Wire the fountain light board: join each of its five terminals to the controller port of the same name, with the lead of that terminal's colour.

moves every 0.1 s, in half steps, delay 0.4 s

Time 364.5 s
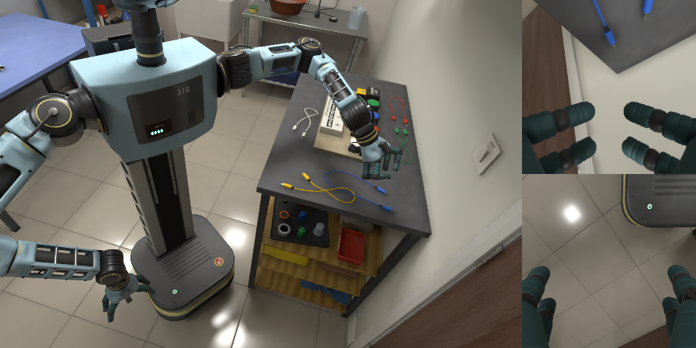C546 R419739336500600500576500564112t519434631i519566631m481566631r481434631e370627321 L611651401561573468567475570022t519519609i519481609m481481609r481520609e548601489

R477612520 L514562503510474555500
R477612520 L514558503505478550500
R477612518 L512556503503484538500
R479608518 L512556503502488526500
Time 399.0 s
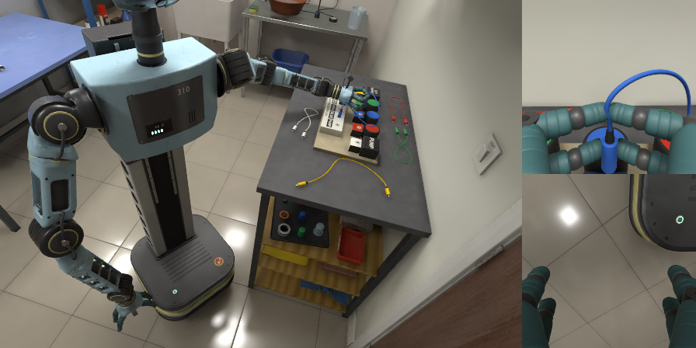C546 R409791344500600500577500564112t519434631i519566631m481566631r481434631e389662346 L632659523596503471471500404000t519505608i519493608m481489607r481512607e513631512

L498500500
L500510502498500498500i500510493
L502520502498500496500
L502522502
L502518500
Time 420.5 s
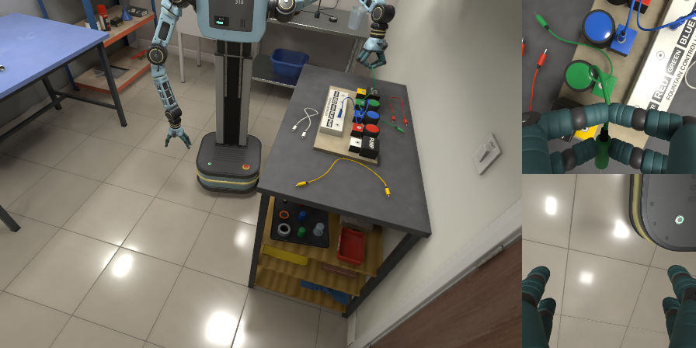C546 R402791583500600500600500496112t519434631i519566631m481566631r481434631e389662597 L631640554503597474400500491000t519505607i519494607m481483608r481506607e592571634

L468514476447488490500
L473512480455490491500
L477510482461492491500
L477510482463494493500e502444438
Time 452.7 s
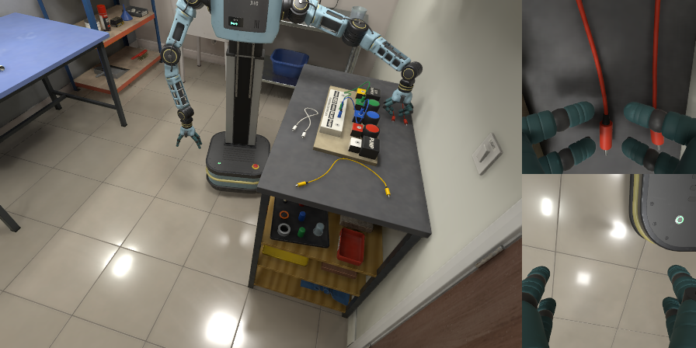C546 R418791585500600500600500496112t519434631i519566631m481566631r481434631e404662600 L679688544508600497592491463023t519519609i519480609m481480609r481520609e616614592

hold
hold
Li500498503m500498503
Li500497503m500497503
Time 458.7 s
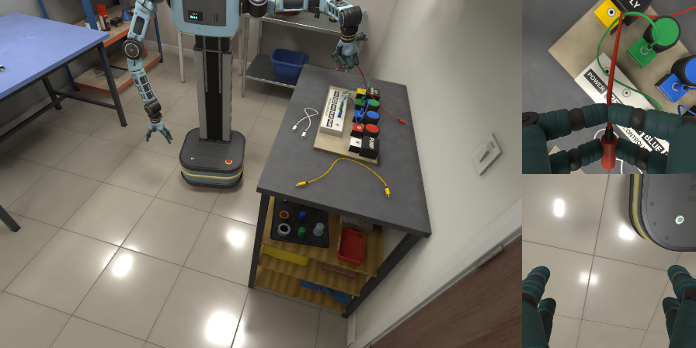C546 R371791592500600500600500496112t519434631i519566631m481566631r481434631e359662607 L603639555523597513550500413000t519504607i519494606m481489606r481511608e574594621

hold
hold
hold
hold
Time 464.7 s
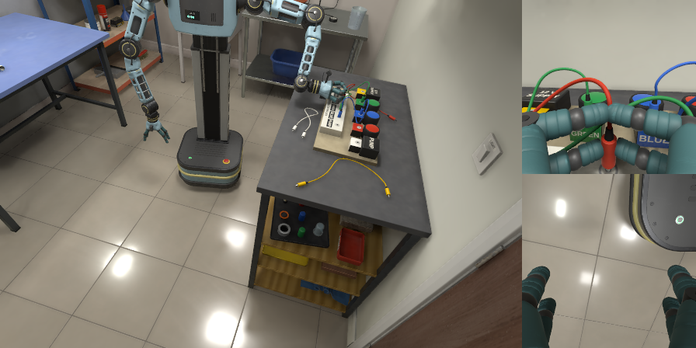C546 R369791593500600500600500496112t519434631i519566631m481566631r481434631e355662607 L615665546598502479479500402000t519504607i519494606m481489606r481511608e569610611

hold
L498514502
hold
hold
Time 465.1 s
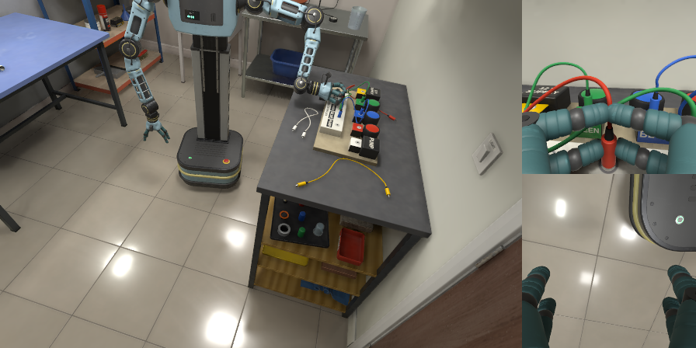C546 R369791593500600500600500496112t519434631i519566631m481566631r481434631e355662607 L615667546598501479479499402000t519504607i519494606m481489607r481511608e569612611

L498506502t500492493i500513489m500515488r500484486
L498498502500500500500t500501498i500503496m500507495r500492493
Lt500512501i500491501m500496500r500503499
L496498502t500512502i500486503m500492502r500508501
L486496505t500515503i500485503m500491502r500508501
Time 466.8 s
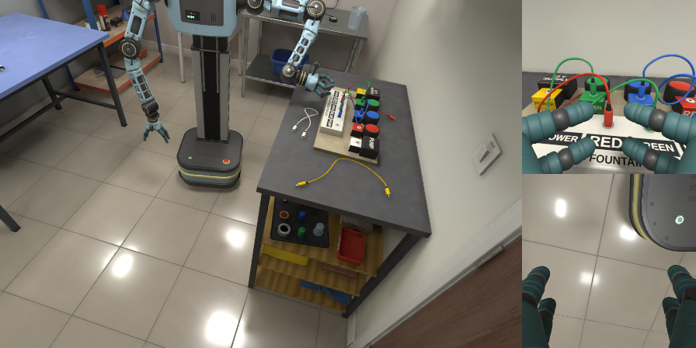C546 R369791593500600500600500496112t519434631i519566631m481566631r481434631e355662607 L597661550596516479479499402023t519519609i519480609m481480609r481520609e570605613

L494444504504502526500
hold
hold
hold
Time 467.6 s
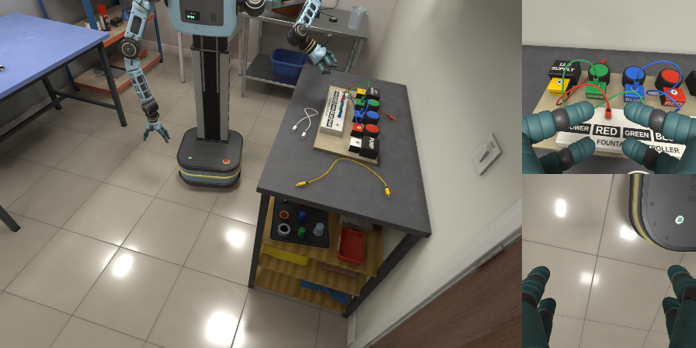C546 R369791593500600500600500496112t519434631i519566631m481566631r481434631e355662607 L593640551584552482480499402023t519519609i519480609m481480609r481520609e568585629

B507519500
B512534500
B515545501
B518553501
B519557501
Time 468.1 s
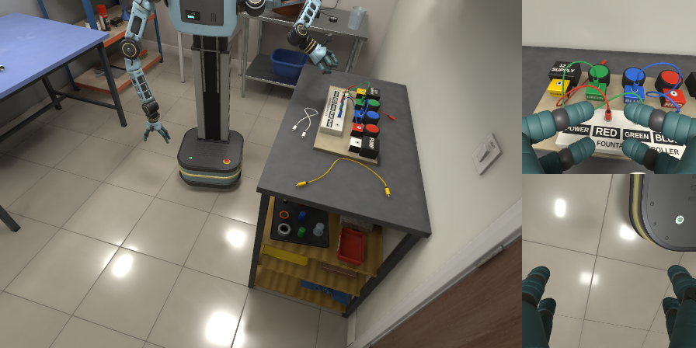C546 R370791592500600500600500496112t519434631i519566631m481566631r481434631e356662607 L594640550584551482480499402023t519519609i519480609m481480609r481520609e569585629

B519556500
B517551500
B515543500
B511532501
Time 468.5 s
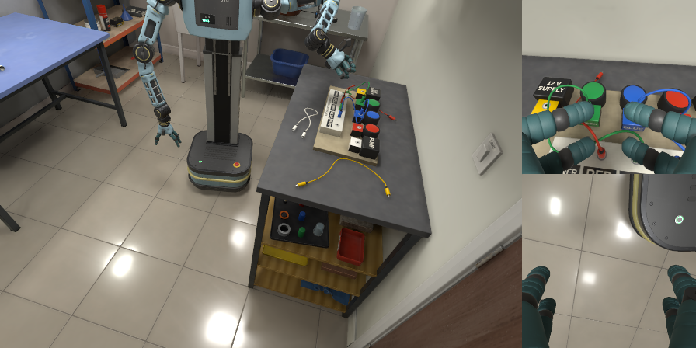C546 R390791584500600500600500496112t519434631i519566631m481566631r481434631e373662600 L615640543584551482480499402023t519519609i519480609m481480609r481520609e586585622

B506518501
hold
hold
hold
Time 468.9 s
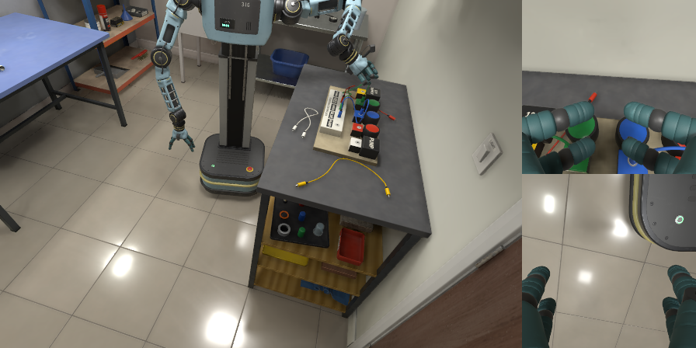C546 R411791576500600500600500496112t519434631i519566631m481566631r481434631e395662592 L635641535584552482480499402023t519519609i519480609m481480609r481520609e607585614

hold
hold
hold
hold
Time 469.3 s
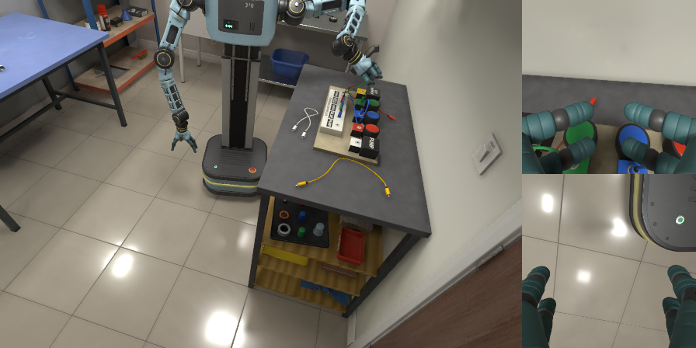C546 R413791576500600500600500496112t519434631i519566631m481566631r481434631e399662590 L637640535584551482480499402023t519519609i519480609m481480609r481520609e612585613

hold
L506498506496492504500
L519500507491482511500
L537502509483464519500
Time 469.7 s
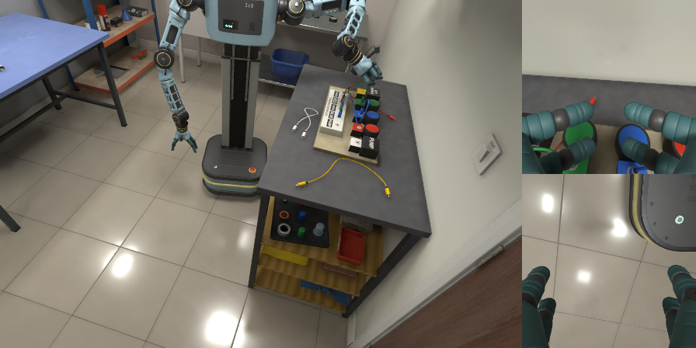C546 R413791575500600500600500496112t519434631i519566631m481566631r481434631e399662590 L638641534584551482480499402023t519519609i519480609m481480609r481520609e612585612

L549502513476450526500
L555504514472438530500
L555506514468434532500
L553512514466432530500
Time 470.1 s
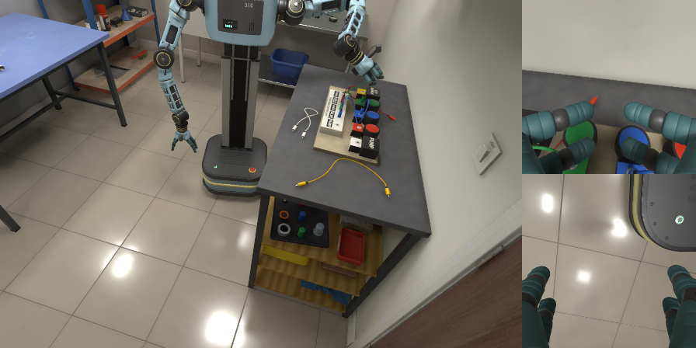C546 R413791576500600500600500496112t519434631i519566631m481566631r481434631e399662590 L640641535583554486486495401023t519519609i519480609m481480609r481520609e612585612

L551516514466432528500
L547520515466430526500
L545524513468430526500
L539528511468430524500
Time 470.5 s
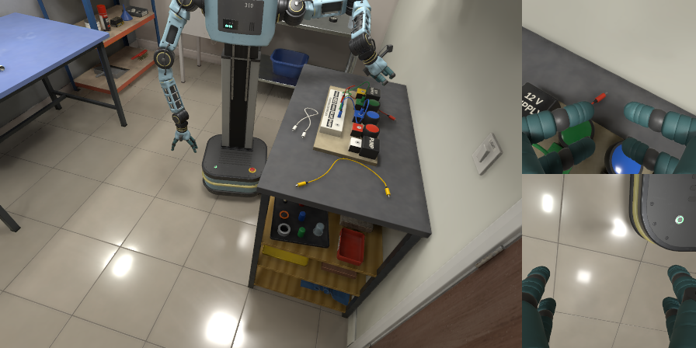C546 R413791575500600500600500496112t519434631i519566631m481566631r481434631e399662590 L649642537574567504522480405023t519519609i519480609m481480609r481520609e613588610

L535532510467430522500
L531534510469428520500
L527536508469428520500
L523538508471428518500
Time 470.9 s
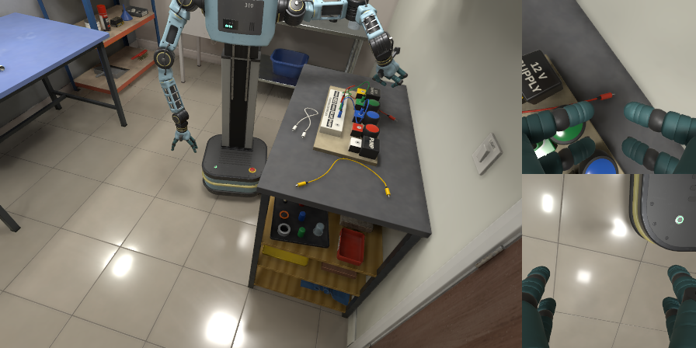C546 R413791575500600500600500496112t519434631i519566631m481566631r481434631e399662590 L657646539558580517561470427023t519519609i519480609m481480609r481520609e614593606

L519540507471426518500
L515542507473426516500
L512542505473426516500
L510540505473426514500
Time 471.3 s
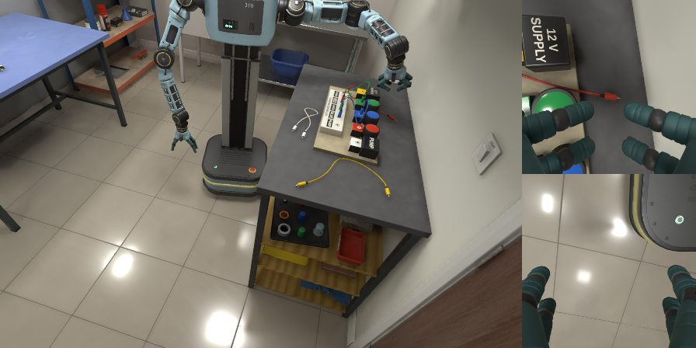C546 R413791575500600500600500496112t519434631i519566631m481566631r481434631e399662590 L662653541539589522588470464023t519519609i519480609m481480609r481520609e614597601

L510540505475424512500
L508540505475424512500
L508540505475424510500
L509540507475424510500
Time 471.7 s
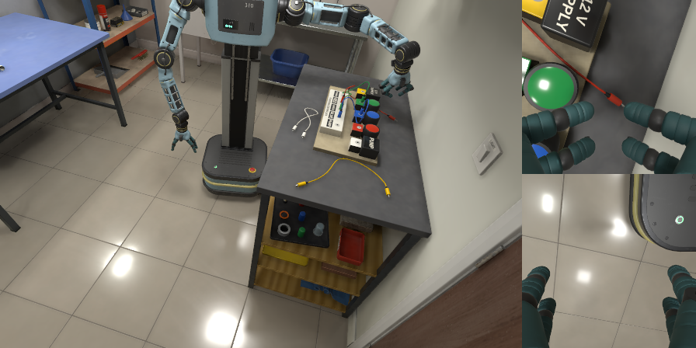C546 R413791575500600500600500496112t519434631i519566631m481566631r481434631e399662590 L664660541521596520597477509023t519519609i519480609m481480609r481520609e614601597

L509540507476426508500
L509544507480434507500
L508548505484448505500
L508546505488468503500
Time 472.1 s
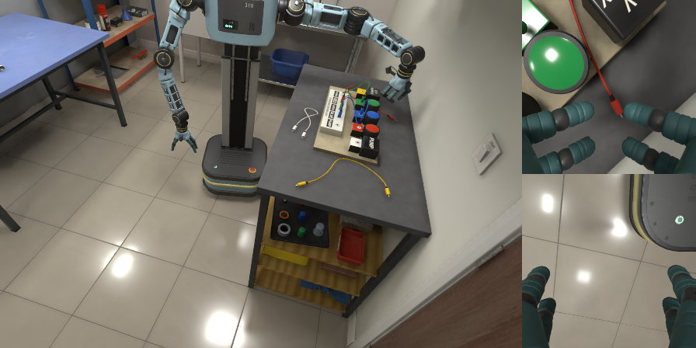C546 R413791575500600500600500496112t519434631i519566631m481566631r481434631e399662590 L666668542507599512584488553023t519519609i519480609m481480609r481520609e614603595

L506540504494484500500
L504524504
hold
L498502502
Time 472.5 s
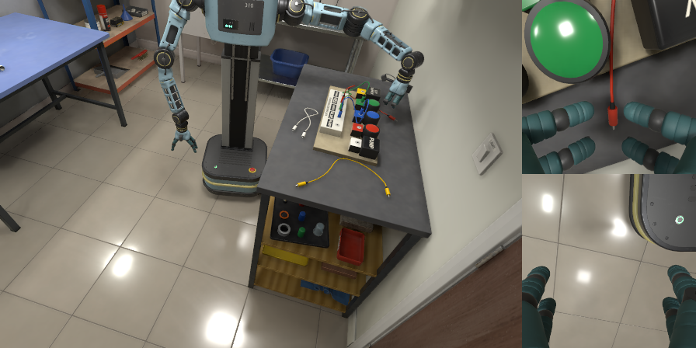C546 R413791576500600500600500496112t519434631i519566631m481566631r481434631e399662590 L667676542500600502560498580023t519519609i519480609m481480609r481520609e614604594

hold
hold
L498498502
L500508502
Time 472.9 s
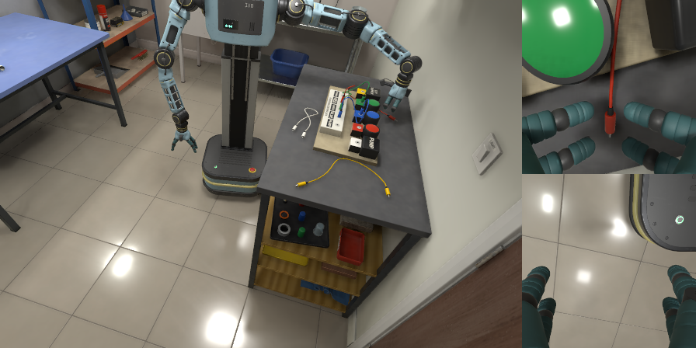C546 R413791575500600500600500496112t519434631i519566631m481566631r481434631e399662590 L668680543500600501556500583023t519519609i519480609m481480609r481520609e614606593

L504524502498500500500
L506538502
L504546502
L502546502
L498542502
L498536502
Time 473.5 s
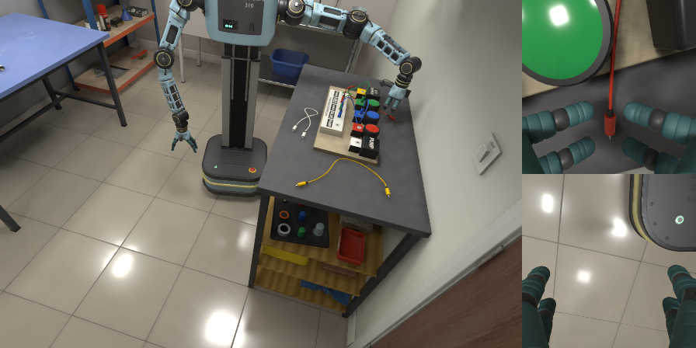C546 R413791576500600500600500496112t519434631i519566631m481566631r481434631e399662590 L668681543500600500556500583023t519519609i519480609m481480609r481520609e614607593

L498528502
L498518502
L498510502
hold
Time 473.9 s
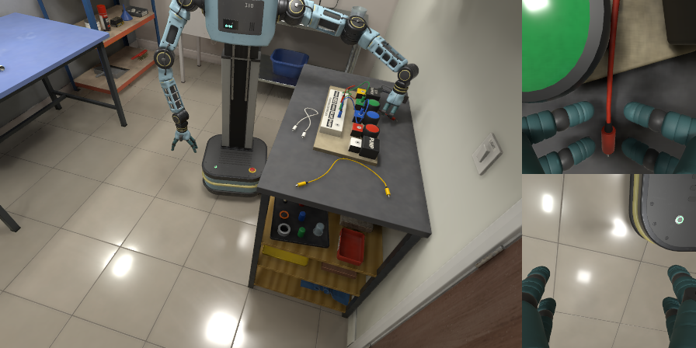C546 R413791575500600500600500496112t519434631i519566631m481566631r481434631e399662590 L669689543499600500556501583023t519519609i519480609m481480609r481520609e612612589

hold
hold
Lt500496500i500505500m500505500r500496500
hold
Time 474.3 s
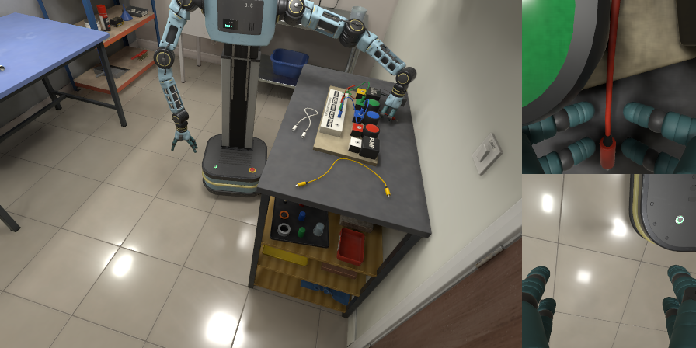C546 R413791576500600500600500496112t519434631i519566631m481566631r481434631e399662590 L669692543500600500556500583022t519519609i519481609m481480609r481519609e612614587

Lt500496500r500496500
Lt500496501i500504501m500504501r500496501
Lt500496501i500504501m500504501r500496501
Lt500496501i500504501m500504501r500496501
Lt500496501i500504501m500499501r500501501
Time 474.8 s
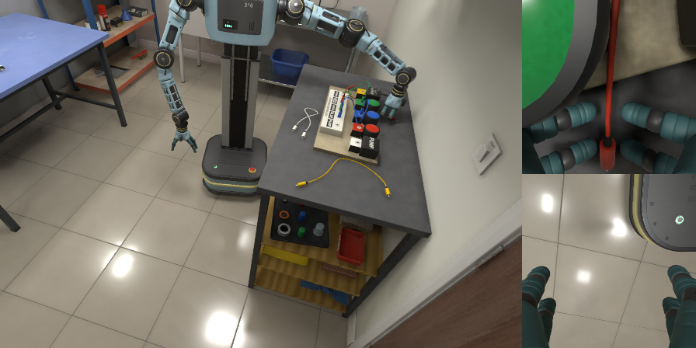C546 R413791576500600500600500496112t519434631i519566631m481566631r481434631e399662590 L669693543500600500556500583017t519516608i519484608m481483608r481517608e612614587

Lt500496501i500504501
Lt500496501i500504501
Lt500496501i500504501
Lt500498501m500500501r500501501
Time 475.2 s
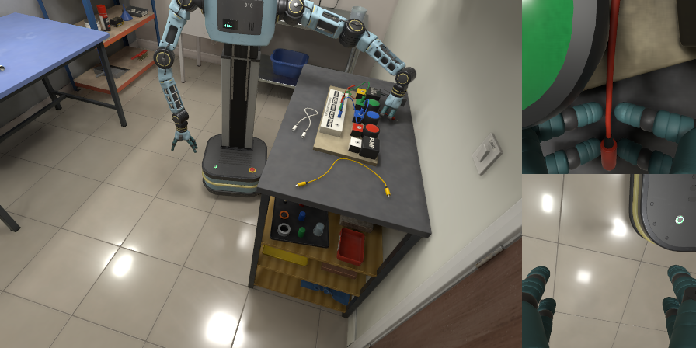C546 R413791576500600500600500496112t519434631i519566631m481566631r481434631e399662590 L669693543500600500556500583007t519511608i519488608m481487609r481513608e612614587

Lt500497497i500506495m500507496r500493496
Lt500493493i500512489m500514490r500486490
Lt500490489i500516483m500519484r500481484
L498498500t500491491i500515485m500517486r500483486
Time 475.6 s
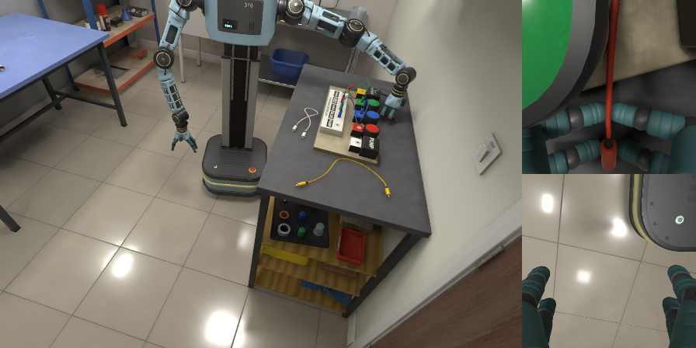C546 R413791576500600500600500496112t519434631i519566631m481566631r481434631e399662590 L669693543500600500556500583000t519506609i519493609m481486608r481514608e612614587

L498490500r500484487
L498476502t500492493i500514487
L498458502
L498432504
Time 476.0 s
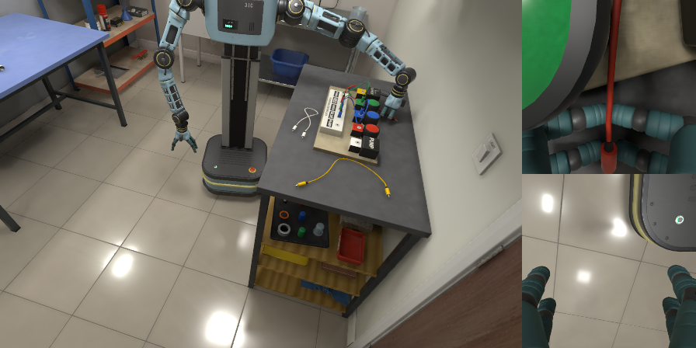C546 R413791576500600500600500496112t519434631i519566631m481566631r481434631e399662590 L669693543500600500556500583000t519505606i519495606m481489606r481511606e612614587

L501402508
L503378512500502500500
L505366516t500492494i500513489m500515489r500485489
L499362520500510500500t500491493i500515487m500516487r500484487
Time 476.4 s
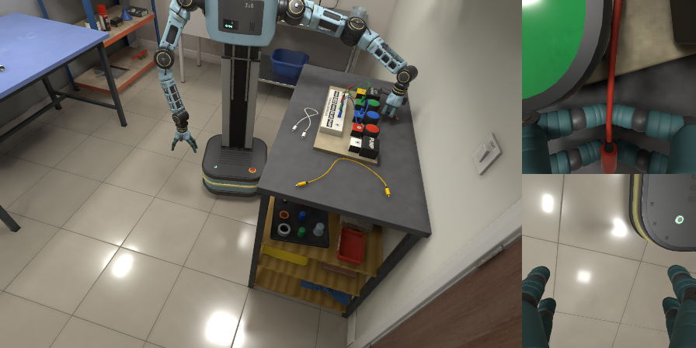C546 R413791575500600500600500496112t519434631i519566631m481566631r481434631e399662590 L669689543500600500556500583000t519505606i519495606m481489606r481511606e612612589

L492362531500524502500
L481368543502540504500r500483487e502456554
L468376560504552506500e497454568
L453388571504562506500
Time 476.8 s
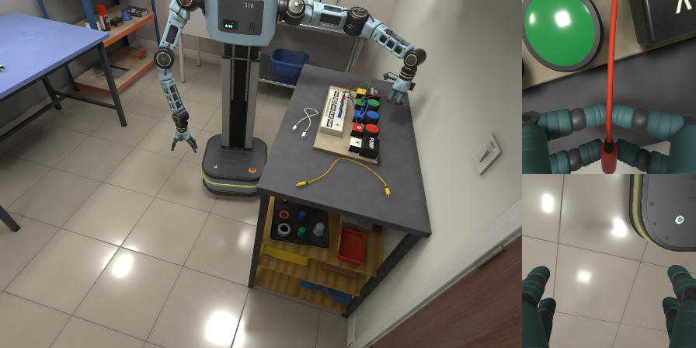C546 R413791576500600500600500496112t519434631i519566631m481566631r481434631e399662590 L670670544500600500557500582000t519505606i519495606m481489607r481511606e614604595

L439400578506568506500
L420412566506572506500m500517486r500483486
L401424541506570506500
L386440508508566503500
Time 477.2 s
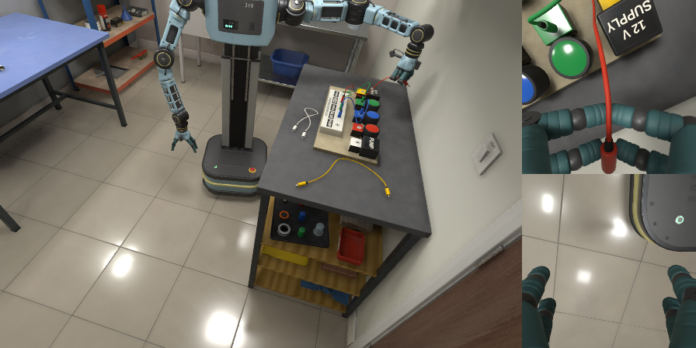C546 R413791575500600500600500496112t519434631i519566631m481566631r481434631e399662590 L667648551499600501574500567000t519505606i519495606m481489607r481511607e614595604

L382456478506558504500
L395470463506544504500
L417482464504530504500
L446490474
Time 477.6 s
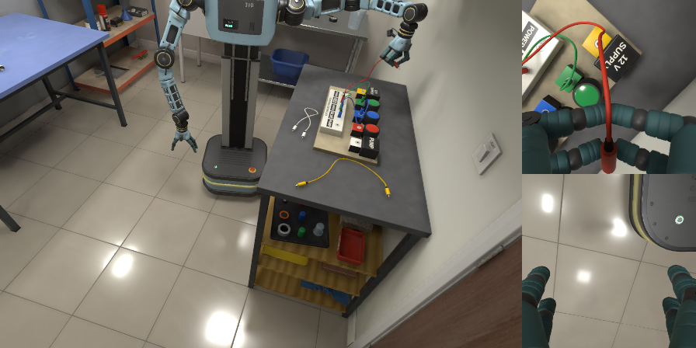C546 R413791576500600500600500496112t519434631i519566631m481566631r481434631e399662590 L654634560499600505594500534000t519505606i519495606m481489607r481511607e611587619

L471496486500508502500
hold
hold
hold
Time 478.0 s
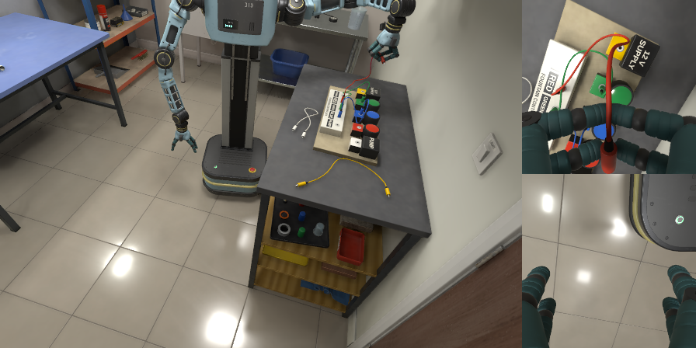C546 R413791575500600500600500496112t519434631i519566631m481566631r481434631e399662590 L638629555500600509599499510000t519505606i519495606m481489607r481511607e610585621

L498498502500500502500
hold
hold
B501499500
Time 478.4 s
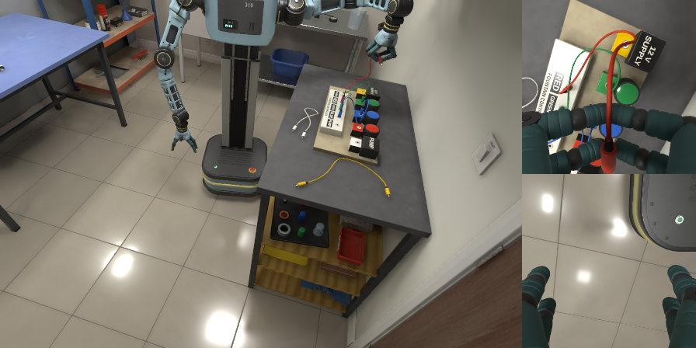C546 R413791576500600500600500496112t519434631i519566631m481566631r481434631e399662590 L636629554500600508600500508000t519505606i519495606m481489607r481511607e610585620

B502497500
B503496500
B503495500
B504494500
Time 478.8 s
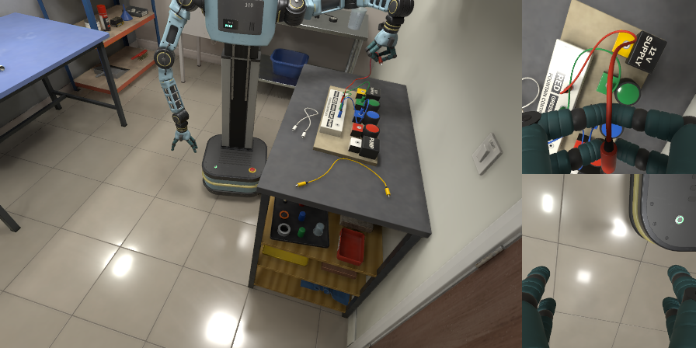C546 R413791575500600500600500496112t519434631i519566631m481566631r481434631e399662590 L636629554499600509600501508000t519505606i519495606m481489607r481511607e611585620

B505492500
B505492499
B505492499
B506491500
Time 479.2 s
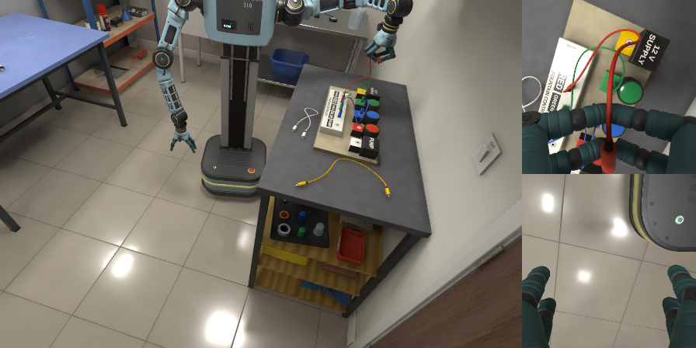C546 R411791574500600500600500496112t519434631i519566631m481566631r481434631e398662589 L634629553499600509600501508000t519505606i519495606m481489607r481511607e609585619

B506491500
B506491500
L496498502 B505492500
B505492500
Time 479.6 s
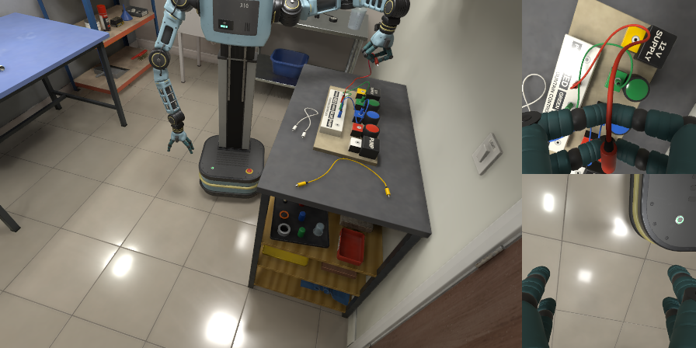C546 R408791572500600500600500496112t519434631i519566631m481566631r481434631e394662587 L630629550499600509600501508000t519505606i519495606m481489607r481511607e606585617

B505493499
B504494499
B503496500
B502497500
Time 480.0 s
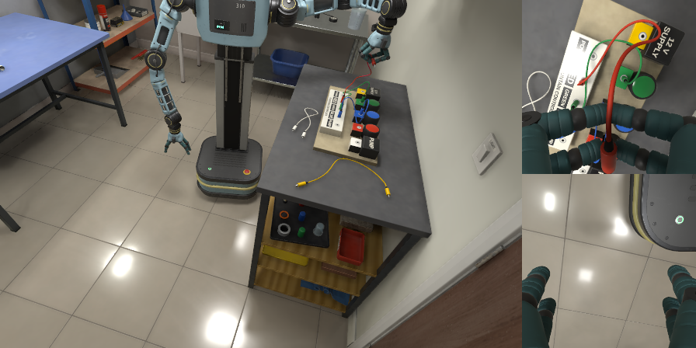C546 R404791570500600500600500496112t519434631i519566631m481566631r481434631e390662585 L626629548499600509600501508000t519505606i519495606m481489607r481511607e602585615

hold
B501499500
hold
B501498500
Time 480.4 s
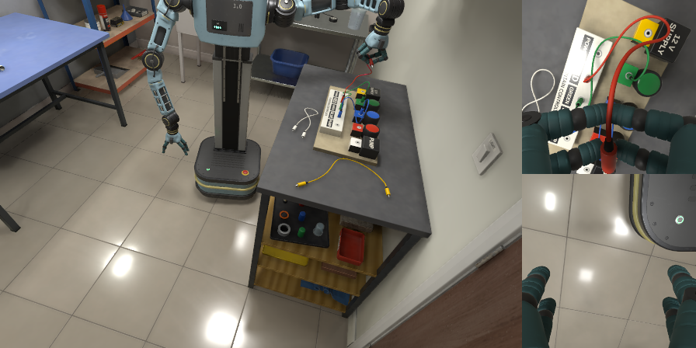C546 R401791569500600500600500496112t519434631i519566631m481566631r481434631e388662583 L624629546499600509600501508000t519505606i519495606m481489607r481511607e599585613

B502496500
B503495500
B504494500
B505493500
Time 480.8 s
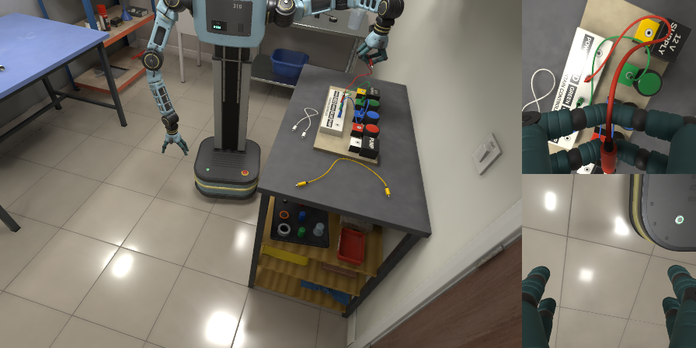C546 R401791568500600500600500496112t519434631i519566631m481566631r481434631e387662583 L624629546499600509600501508000t519505606i519495606m481489607r481511607e599585613

B506492500
B506492499
B505492499
B505491500
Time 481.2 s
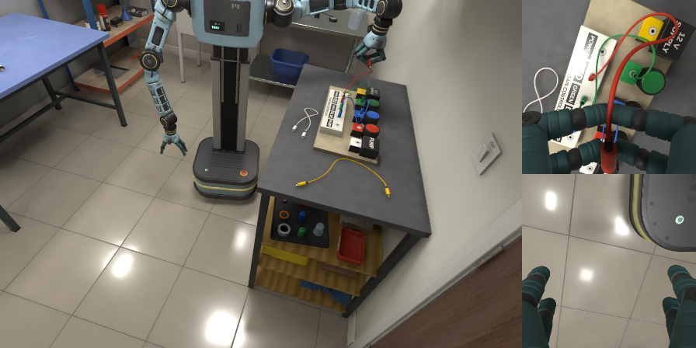C546 R399791567500600500600500496112t519434631i519566631m481566631r481434631e385662582 L621629545499600509600501508000t519505606i519495606m481489607r481511607e597585612

B506491500
B506491500
B505492500
B505493500
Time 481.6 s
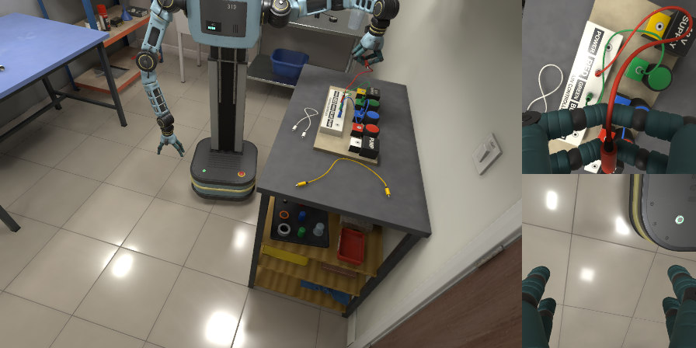C546 R395791565500600500600500496112t519434631i519566631m481566631r481434631e382662580 L618629542499600509600501507000t519505606i519495606m481489607r481511607e593585609

B504494499
B503495499
B502496500
B502498500
